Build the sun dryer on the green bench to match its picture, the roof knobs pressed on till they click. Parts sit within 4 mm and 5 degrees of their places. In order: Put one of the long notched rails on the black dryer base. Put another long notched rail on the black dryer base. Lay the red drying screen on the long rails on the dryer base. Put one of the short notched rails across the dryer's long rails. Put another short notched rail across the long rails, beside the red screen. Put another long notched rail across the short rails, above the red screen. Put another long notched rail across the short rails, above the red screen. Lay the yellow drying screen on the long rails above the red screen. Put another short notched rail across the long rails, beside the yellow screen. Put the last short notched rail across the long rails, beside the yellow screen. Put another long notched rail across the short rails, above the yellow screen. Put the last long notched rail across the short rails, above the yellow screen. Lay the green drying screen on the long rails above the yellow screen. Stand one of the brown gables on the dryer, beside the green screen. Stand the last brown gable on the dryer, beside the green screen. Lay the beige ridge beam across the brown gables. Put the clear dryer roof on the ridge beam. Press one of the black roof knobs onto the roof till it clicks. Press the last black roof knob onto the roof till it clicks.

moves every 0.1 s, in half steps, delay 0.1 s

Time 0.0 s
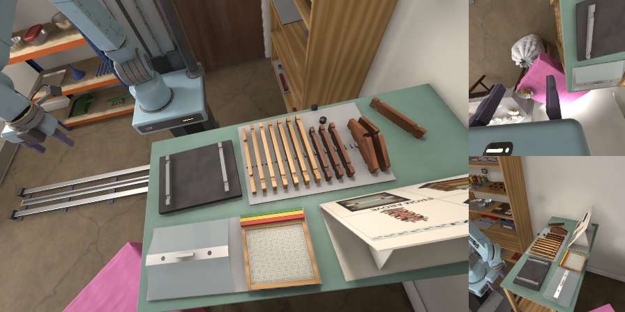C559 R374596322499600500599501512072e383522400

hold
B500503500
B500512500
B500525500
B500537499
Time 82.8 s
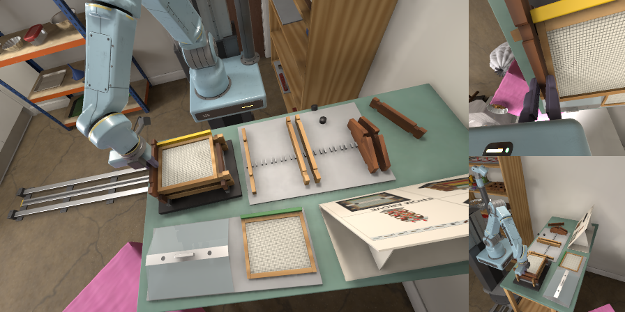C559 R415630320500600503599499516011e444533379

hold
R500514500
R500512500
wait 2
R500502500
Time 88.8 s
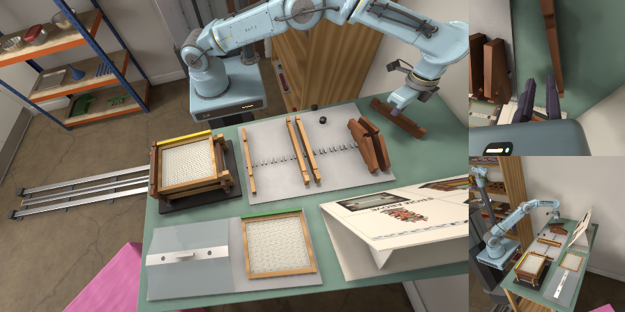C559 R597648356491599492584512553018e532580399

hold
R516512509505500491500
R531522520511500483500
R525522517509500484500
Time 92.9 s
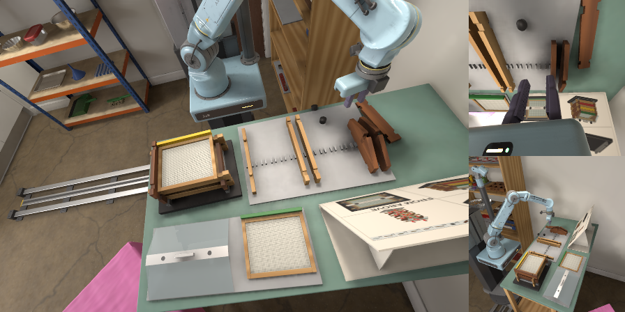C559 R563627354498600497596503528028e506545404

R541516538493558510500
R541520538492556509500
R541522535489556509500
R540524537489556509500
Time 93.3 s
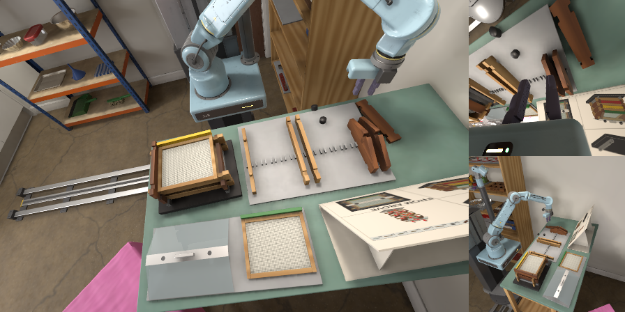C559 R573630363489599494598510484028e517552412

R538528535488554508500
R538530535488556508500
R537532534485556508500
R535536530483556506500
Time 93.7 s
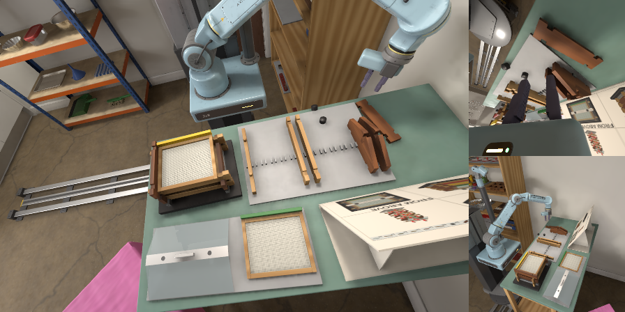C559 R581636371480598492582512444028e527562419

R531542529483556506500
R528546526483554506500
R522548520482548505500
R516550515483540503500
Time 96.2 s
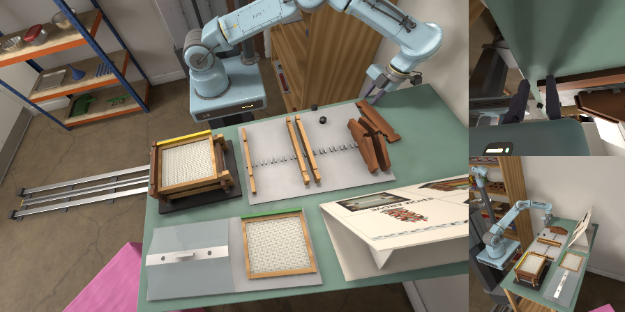C559 R589661379467594488532500405028e540587426

R491500498500498500472
hold
R499500499500500500500
hold
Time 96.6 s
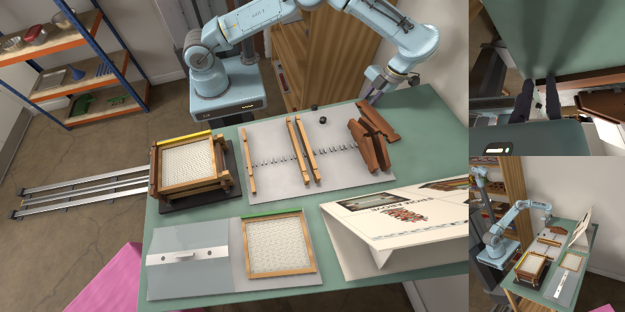C559 R587661378467594488533499406018e540586427

hold
R500500500
R500498500
R500484500
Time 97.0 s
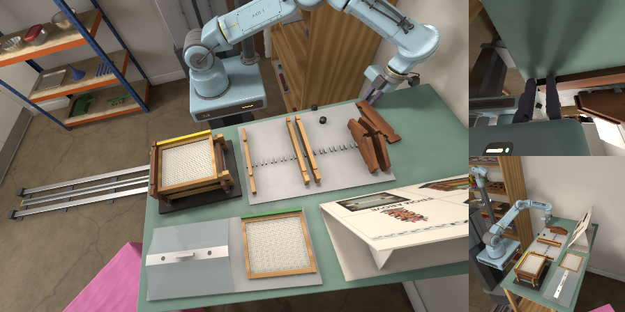C559 R587661378467594488533500406017e540585427

R501468501500502494500
R504456501503504479500
R508454500506504464500e468428514
R510456498505506456500
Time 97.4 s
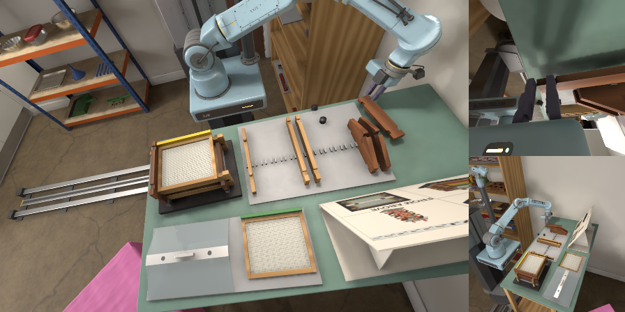C559 R588654378477597490531498405017e537579427

R510464498505506456500
R508464497507506454500
R510464495508506453500
R510464493510506454500
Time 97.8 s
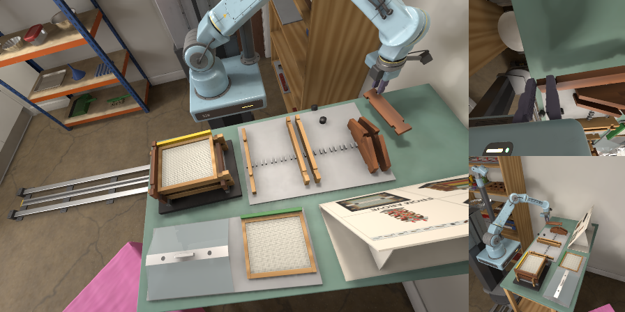C559 R590646378511599496525493403017e529563428

R510464490510504454500
R512466487510504454500
R512470484510504454500
R512486481510504457500
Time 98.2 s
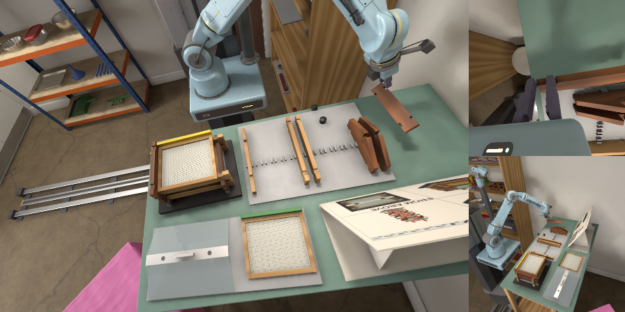C559 R593639376544590502519493402017e518551421

R511500483508504461500
R511510485509502464500
R507514490507500469500e470506420
R504518496507500471500e479512434
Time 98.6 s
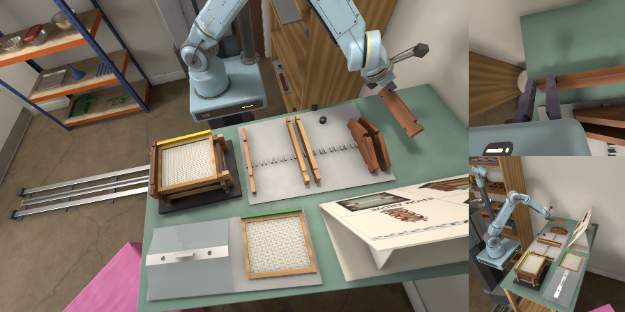C559 R595639372567574506515495401017e510547406

R504518498509502470500e500518465
R507524498509502464500e518528478
R505528494507502466500
R504528493503502476500
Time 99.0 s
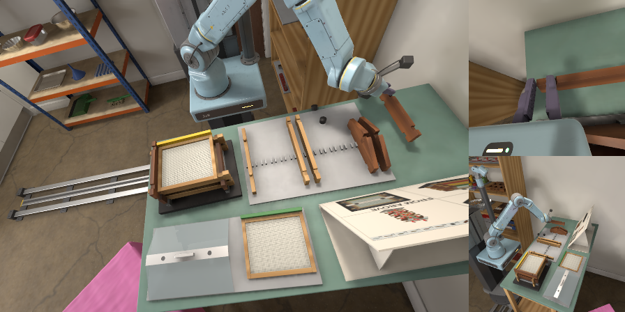C559 R596644372582556510513498401017e509551396

R501524499501502487500
R500516500
R500508500
hold
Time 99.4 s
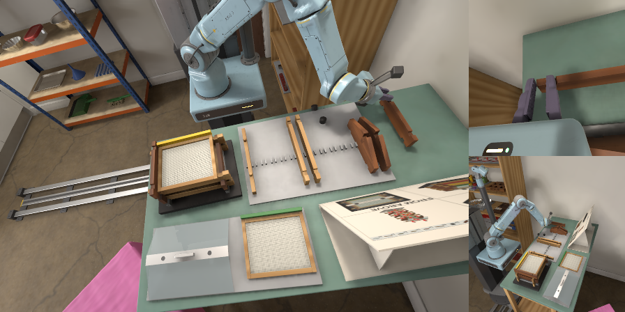C559 R596648371587549510512498401017e513556393

hold
hold
R499508501500498500500
R497516500500498503500
R499520499
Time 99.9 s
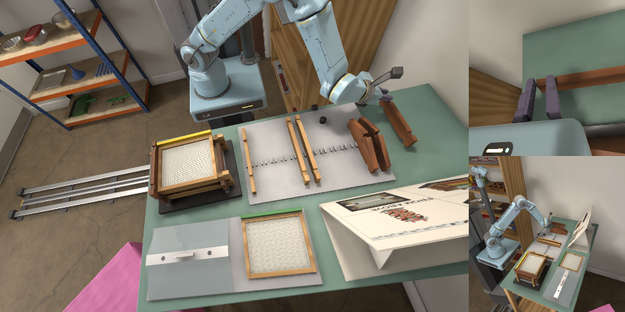C559 R596649372587549510513498401017e513557393

R500514500
R500508500
R500504500499500499510
R500502500500500500507
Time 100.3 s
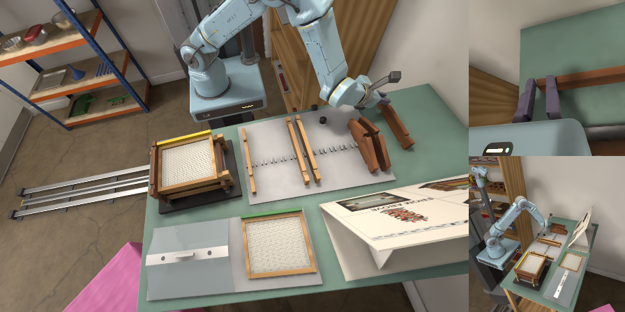C559 R596652371586550510513499401017e514559392

hold
hold
hold
R500494500
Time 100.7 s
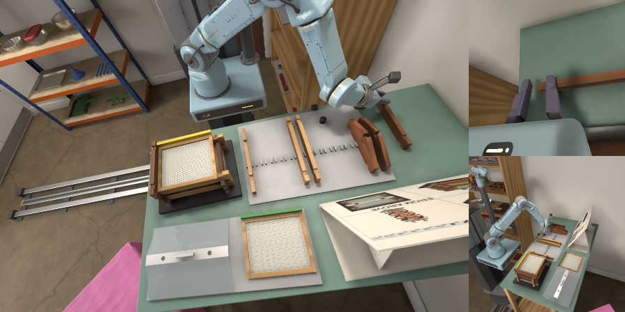C559 R596653371586550510513499401024e515559392

R501486499499498499500
R500470500496492499500
R500454500490486499500
R500450500480472501500
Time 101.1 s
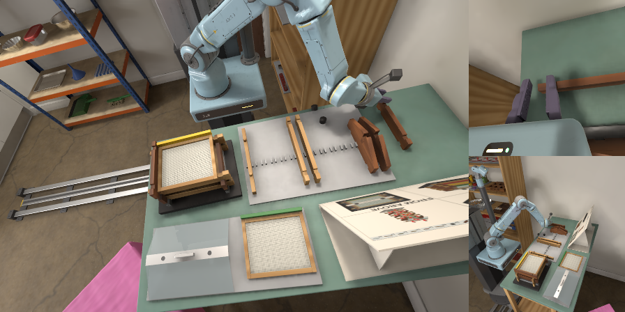C559 R596650371586550512515497401024e513557392

R500458497470458503500
R498466493468452506500
R497468492466452507494
R497468486466452510500
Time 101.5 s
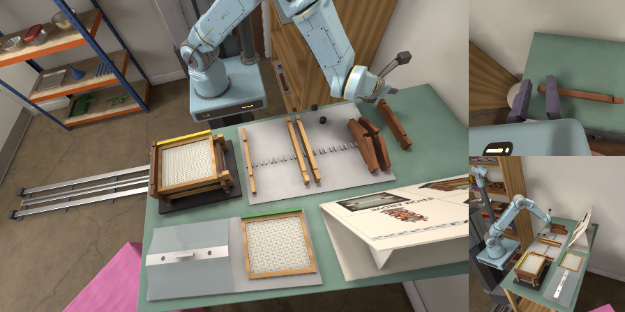C559 R596640371580555525542479412024e508553391

R496474480465454514500
R496480475465454517500e518508513
R496488472465456520500
R496496466463458523500
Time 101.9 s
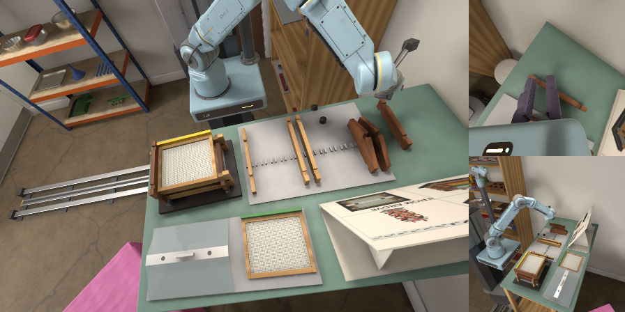C559 R595634366563569534571465439018e509553392

R494506462464460524500
R494518465464460527500
R493528469464462530500
R493534475463466531500
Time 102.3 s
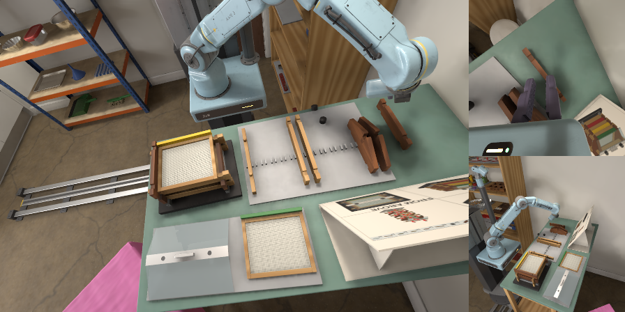C559 R594635358539588529591468475018e516559393

R493540478463468534500
R495540485466474531500
R494536489471478528500
R494532495478484521500
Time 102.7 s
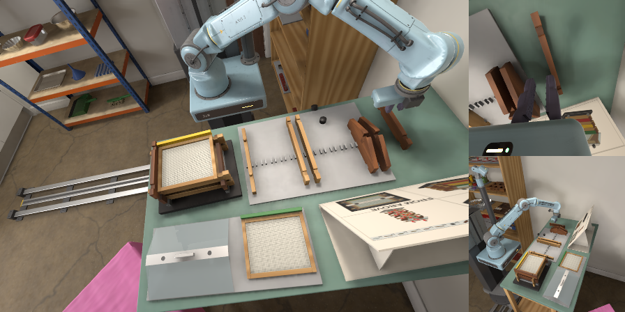C559 R592642353512599509599488504018e524568397

R497528497488492513500
R499518499495496506500
R500512500
hold
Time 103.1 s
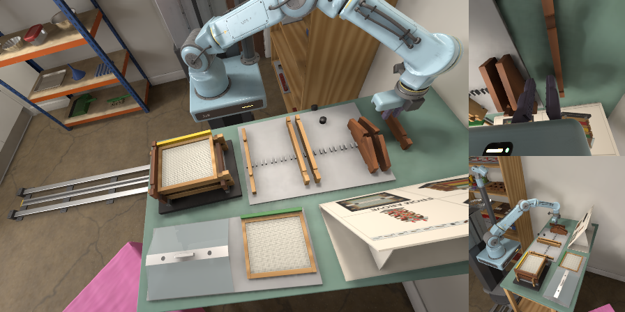C559 R591648352500600499599500513018e528573400

hold
hold
R523510502
R541518505499502501500
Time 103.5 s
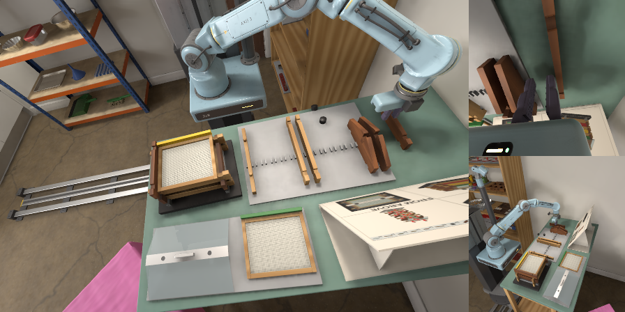C559 R592648353500600499599500513018e529573400

R538522506
R521516503
R506518500
R500522500
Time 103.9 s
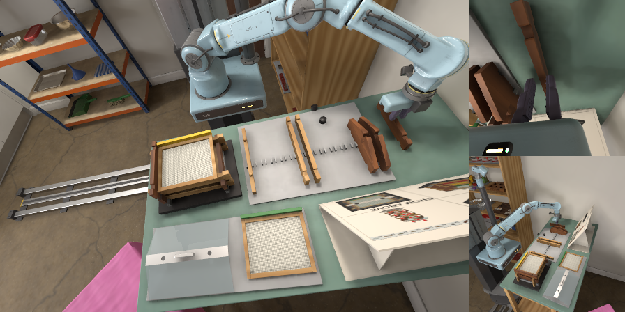C559 R599652354499600498599501512018e533583399

R497520500
R496514499500500500482
hold
hold
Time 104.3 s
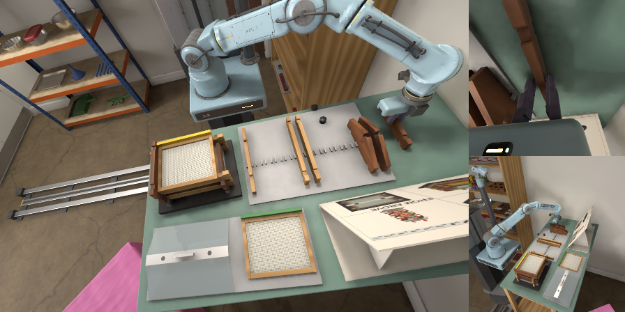C559 R598656353500600498599501512018e533584399

R499500501
hold
hold
R500496500
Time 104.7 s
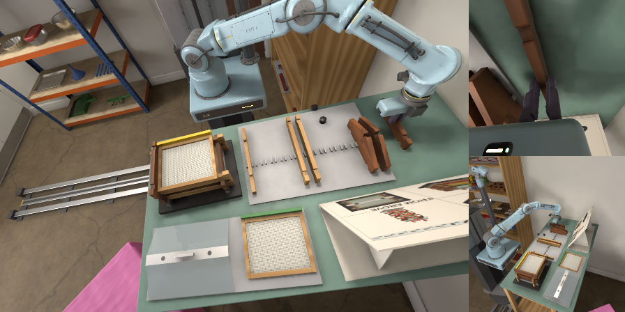C559 R598656354500600498599501512011e533583399

R500482500
R499462499
R489430498
R474408495
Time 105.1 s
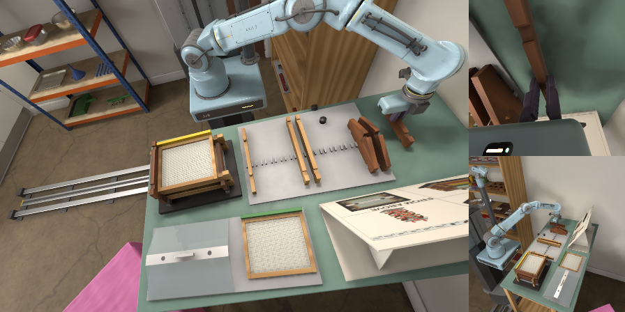C559 R598652354500600498599501512011e532582399

R443418491
R412440484
R390454480e438404517
R383464479501498501500e435416514
